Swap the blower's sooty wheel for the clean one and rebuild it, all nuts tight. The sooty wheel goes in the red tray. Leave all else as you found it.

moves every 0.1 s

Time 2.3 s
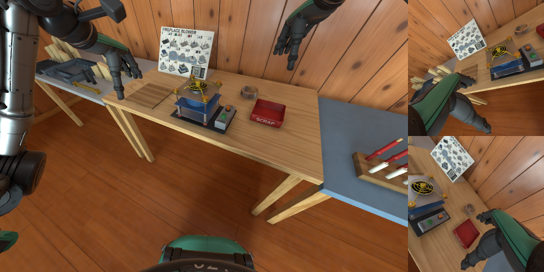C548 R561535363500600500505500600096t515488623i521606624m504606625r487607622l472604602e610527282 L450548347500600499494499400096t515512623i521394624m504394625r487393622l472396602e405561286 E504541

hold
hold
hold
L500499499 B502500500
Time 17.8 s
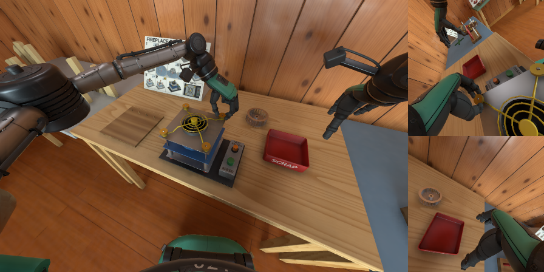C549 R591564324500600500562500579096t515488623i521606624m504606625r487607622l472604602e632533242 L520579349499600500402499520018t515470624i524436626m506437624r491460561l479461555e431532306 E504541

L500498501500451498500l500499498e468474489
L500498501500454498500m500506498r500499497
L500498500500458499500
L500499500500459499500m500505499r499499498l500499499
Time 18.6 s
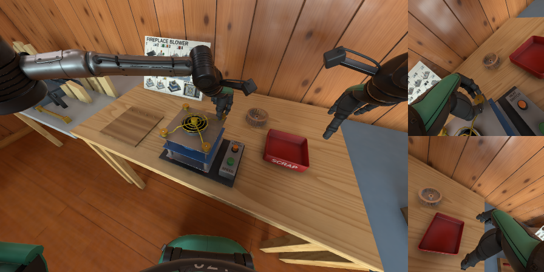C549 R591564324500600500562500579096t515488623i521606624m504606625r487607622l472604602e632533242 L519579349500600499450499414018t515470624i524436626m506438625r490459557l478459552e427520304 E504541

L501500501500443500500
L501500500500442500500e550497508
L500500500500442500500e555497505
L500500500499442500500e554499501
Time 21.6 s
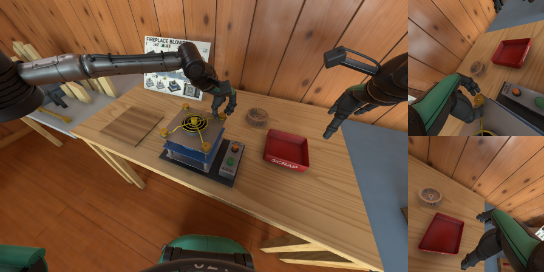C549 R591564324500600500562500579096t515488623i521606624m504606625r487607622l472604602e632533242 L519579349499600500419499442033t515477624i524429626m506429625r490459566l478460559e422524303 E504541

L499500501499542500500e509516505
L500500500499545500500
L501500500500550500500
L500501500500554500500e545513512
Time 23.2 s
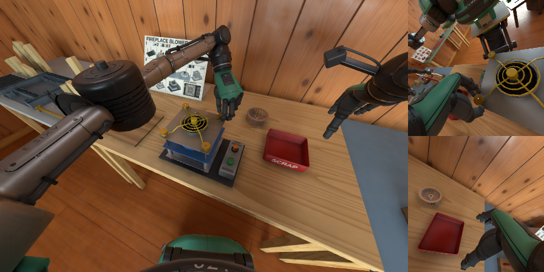C549 R591563324500600500562500579096t515488623i521606624m504606625r487607622l472604602e632533241 L519578349500600500464500593028t515475624i524433626m506432625r490459566l478460559e468531306 E504541

Lt500496500i500506500m500505500
L500500500500499500500i499501500m500503500
L500500500500498500500t500496500i499500499m500500499
L499500501500493500500t500498500i499505499m500503499
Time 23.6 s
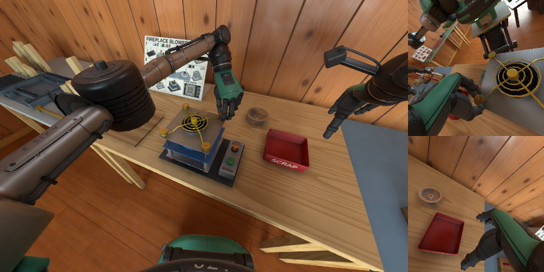C549 R591563324500600500562500579096t515488623i521606624m504606625r487607622l472604602e632533242 L519578349500600500463500593022t515472624i524435626m506435626r490459566l478460559e468532306 E504541

L499500501500487500500t501492498i499509498m500506498r500500498l501500499e478500505
L499500501500474500500t501487496i499512497m500509497r500500497l501500497
L499500501500459499500t502485495i498512496e439504506
L499500501500449498500t502485495m499508497r500500497
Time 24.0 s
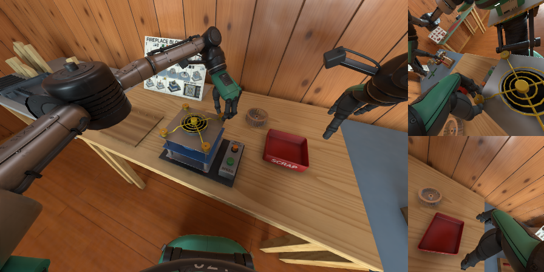C549 R591564324500600500562500579096t515488623i521606624m504606625r487607622l472604602e632533242 L519579349499600500431499573018t514470624i525437626m507437625r490459564l479460557e451533308 E504541

L499499502500444498500r500500497l500500498
L499499502500444498500l500500498e443492490
L499499501500447498500r500500497l500500498
L499498501500451499500i498512497l500499498e468474489
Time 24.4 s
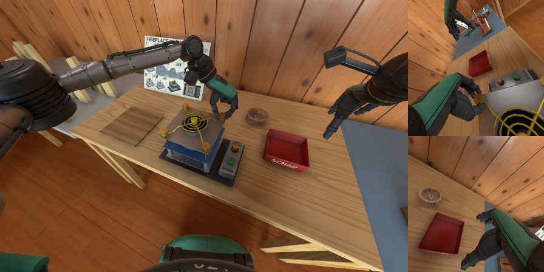C549 R591563324500600500562500579096t515488623i521606624m504606625r487607622l472604602e632533242 L519579349499600500400499501018t515470624i525436626m506438625r490460561l479460555e427530305 E504541

L500498501500455499500r500500497l500499498
L500499501500457499500e492469493
L500499501500458499500m500506498r500499498l500499498
L500499500500459499500e504487499
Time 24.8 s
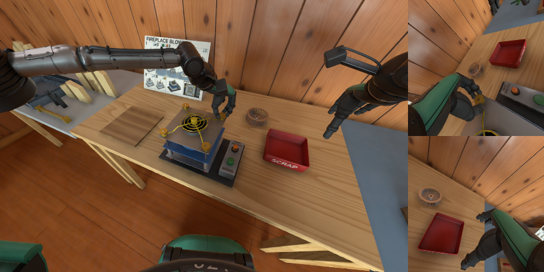C549 R591563324500600500562500579096t515488623i521606624m504606625r487607622l472604602e632533242 L519579349499600499420499440018t515471624i525437626m506439625r490459558l479459552e423517302 E504541

L500499500500458499500e509509505
L500499500500453500500t503484495i497511496r499499499
L500499500500447500500
L501499500500444500500
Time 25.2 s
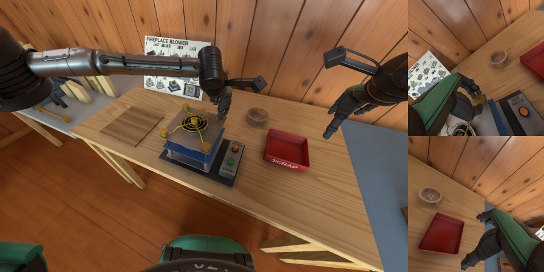C549 R591564324500600500562500579096t515488623i521606624m504606625r487607622l472604602e632533241 L519579349500600499467499406017t514471624i525438626m506439625r490458557l478458551e431519304 E504541

L501499501500442500500
L501500501500442500500e555497505
L501500500499442500500
L500500500499442501500t506483495i498509497m500504498r500499499e555505498
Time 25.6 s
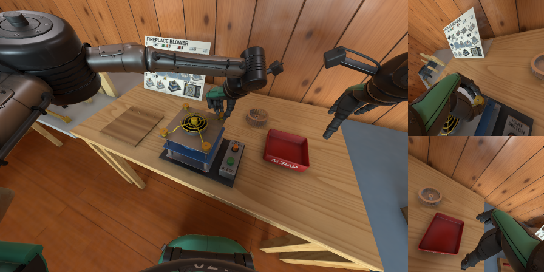C549 R591563324500600500562500579096t515488623i521606624m504606625r487607622l472604602e632533242 L519578349501600500559500419018t513472624i524439625m506439625r490458557l478458551e452519307 E504541

L501499501499442501500
L501500500499454500500
L500500500499477500500
L500500500
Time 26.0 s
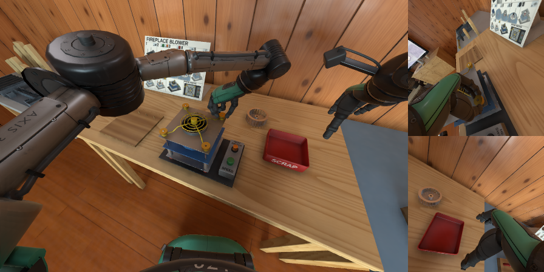C549 R591563324500600500562500579096t515488623i521606624m504606625r487607622l472604602e632533242 L519578349500600500595500467018t513471624i524438626m506438625r490457556l478458551e467523306 E504541

hold
hold
Lt503491498i499505499m500502499
Lt499500500i500501500m500500501
L500500501499501500500t500501500i500499500m500499500
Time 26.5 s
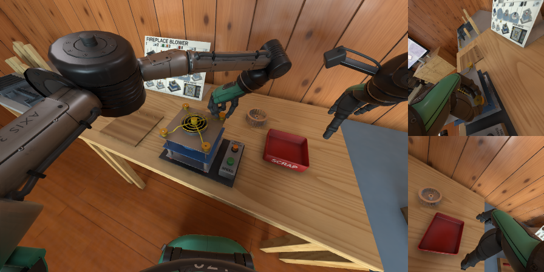C549 R591563324500600500562500579096t515488623i521606624m504606625r487607622l472604602e632533242 L519578349500600501595500469020t512472624i524437626m505438625r490457556l478458551e467523306 E504541

L500500500499503500500t500502500i500499500m500498500
L500500500499509500500t501502500i500498500
L501500500500518500500t501502500i500497500m500497500
L500500500500535500500t502505500i500493499m500493500r500500503l500501502e472484503
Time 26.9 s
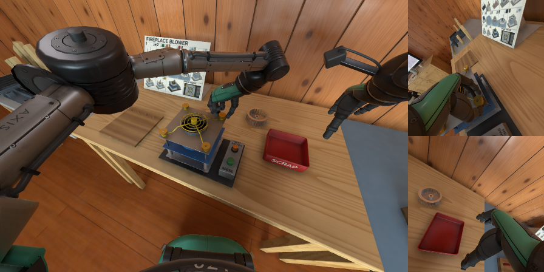C549 R591564324500600500562500579096t515488623i521606624m504606625r487607622l472604602e632533241 L519578349500600500590500456024t512475624i524435626m505435625r490457556l478458551e464522306 E504541

L500500499500550500500t502503500m501493500r500501503l501502505
L499499499500556500500r500502507l500501504
L499499499500557500500m501499500
L500499499500557500500r500500504l500500502
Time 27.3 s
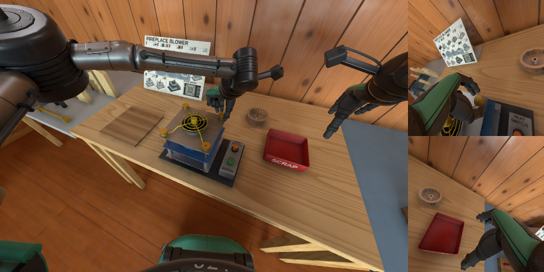C549 R591563324500600500562500579096t515488623i521606624m504606625r487607622l472604602e632533241 L519578349500600500521500402034t514478624i524429625m507429625r490459563l478460556e445516307 E504541

L500499500500557500500r500500502e450503493
L500499500500557500500r500500502
L499499500500555500500l500500502
L499499500500550499500r500500502e473511493
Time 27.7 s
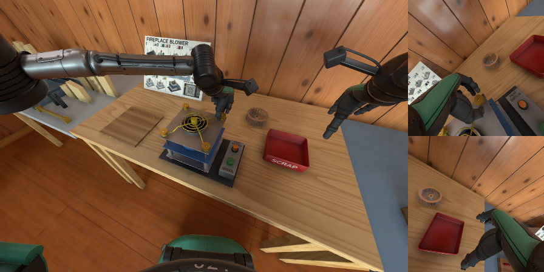C549 R591564324500600500562500579096t515488623i521606624m504606625r487607622l472604602e632533242 L519579349499600500442499419033t514478624i524429625m507429625r490459565l478460558e426520303 E504541

L499499501500545499500
L500499502500543499500
L500500502499542500500
L499501501499542500500l501501501e509518505
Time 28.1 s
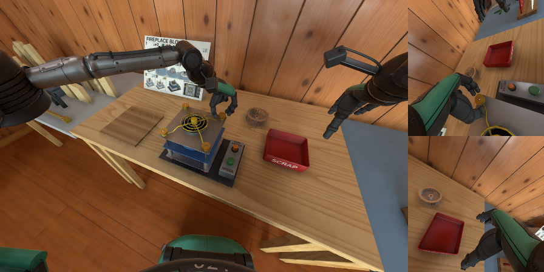C549 R591563324500600500562500579096t515488623i521606624m504606625r487607622l472604602e632533242 L519578349499600500405499470033t514478624i524429625m507429625r490459566l478460559e422526303 E504541

L500501500499545500500
L501500500500550500500
L501500500500554500500e545513511
L500500500500556500500
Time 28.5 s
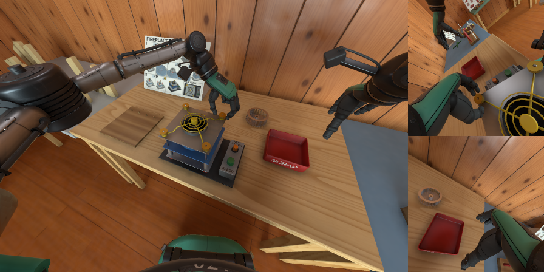C549 R591564324500600500562500579096t515488623i521606624m504606625r487607622l472604602e632533242 L519578349500600501410500544033t514478624i524429625m507429625r490459566l479461560e435533307 E504541

L501500499499554501500
L501501498499549501500
L500500499500544501500
L499500499500531502500
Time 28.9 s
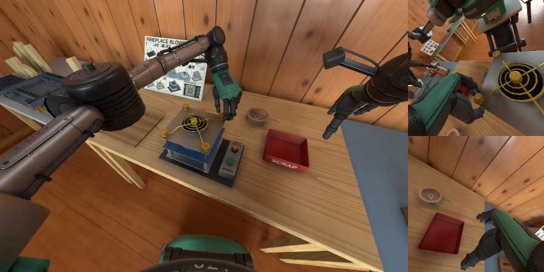C549 R591564324500600500562500579096t515488623i521606624m504606625r487607622l472604602e632533242 L519579349502600500454501589033t514478624i524429625m507429625r490459566l479461560e462533307 E504541

L500499498500514502500
hold
hold
hold
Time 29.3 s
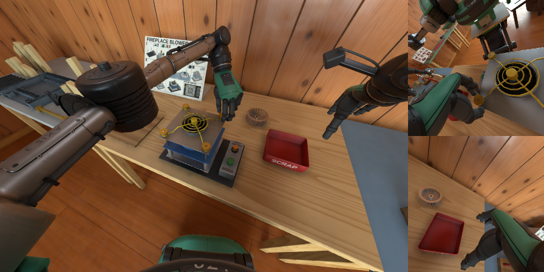C549 R591564324500600500562500579096t515488623i521606624m504606625r487607622l472604602e632533242 L519578349500600499465501594033t514478624i524429625m507429625r490459566l479461560e469532306 E504541

L500500500
Lt501498500i500502500m500503500
Lt501496500i500504500m500505500
hold
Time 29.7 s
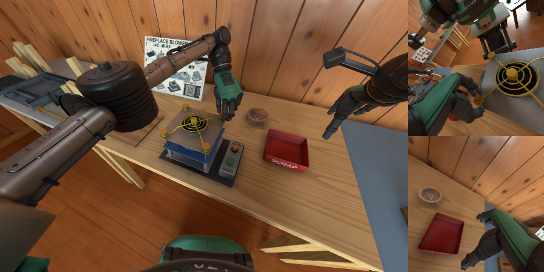C549 R591564324500600500562500579096t515488623i521606624m504606625r487607622l472604602e632533242 L519579349500600500465500594028t515475624i524432625m507433625r490459566l479461560e469531305 E504541

Lt500497500i500504500m500505500
L500500500500499500500t500497500i500504500m500505500
L500500500500498500500i500504500m499500500
L500500500500496500500t500497501i500504501m500499500
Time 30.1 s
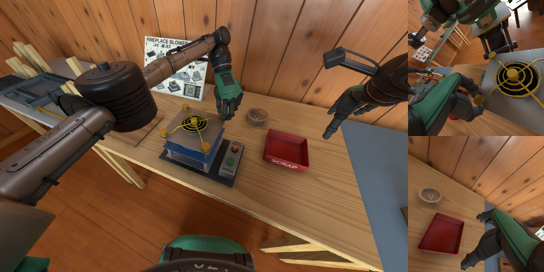C549 R591564324500600500562500579096t515488623i521606624m504606625r487607622l472604602e632533242 L519579349500600500463500593022t515473624i524435625m506435626r490459566l479461560e469532306 E504541

L499500501500490500500t500501500i500499500m500501499
L499500501500482500500t500495499i499503499m500505499r500500499l500500499e466501506
L499500501501467499500t501489497i499506498m500508498r500500497l500500497
L499499501500453499500t502484496i499508498m499509497l501500497
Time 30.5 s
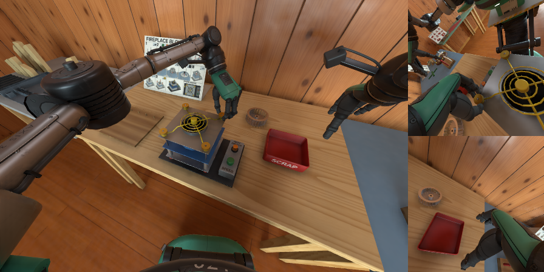C549 R591564324500600500562500579096t515488623i521606624m504606625r487607622l472604602e632533241 L519579349499600501431499573019t515471624i524436625m507437625r490459565l479461558e454532308 E504541

L498498501500446499500r500500497e431502497
L499498501500444499500i498510497m499510496r500500497l501499497
L500498500500446498500t501486496e447488488
L500498500500449498500r500500497e461477488
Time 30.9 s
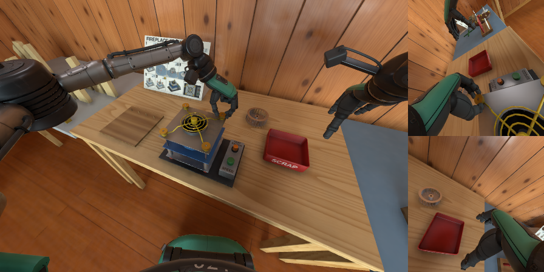C549 R591563324500600500562500579096t515488623i521606624m504606625r487607622l472604602e632533241 L519579349499600500400499501018t516470624i524436625m506438625r490459561l479460554e429531306 E504541

L500498500500453498500m500508497r500500497l500500498
L500498500501456498500e486470492
L500498500501458499500t501485495r500499497l500499498
L500498500500459499500e502479497
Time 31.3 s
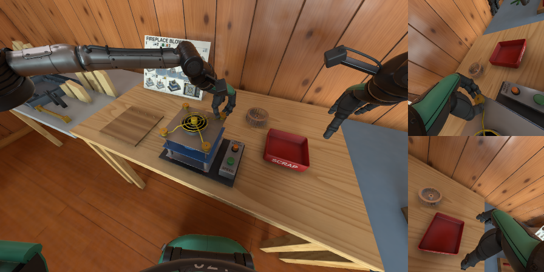C549 R591563324500600500562500579096t515488623i521606624m504606625r487607622l472604602e632533242 L519578349499600500420499440018t515470624i524436625m506438625r490459558l479460552e422518302 E504541

L501499500499458499500e508500503
L501499500500456499500r499499498l500499499e514511507
L501498500500450500500
L501499501500445500500
